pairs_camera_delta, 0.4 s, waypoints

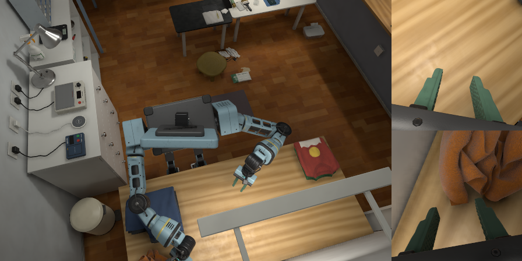R -103 715 1393, -28 77 58, -74 -56 37, 52. L 236 313 1465, -29 74 60, -81 -53 27, 41. Base. Camera 2414, -1 -44 -90

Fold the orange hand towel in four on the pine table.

R: position x=-10 y=+23 z=+20 grip=+7 | L: position x=+0 y=+0 z=+0 | base forward=+0 left=+0 turn_left=+0.0
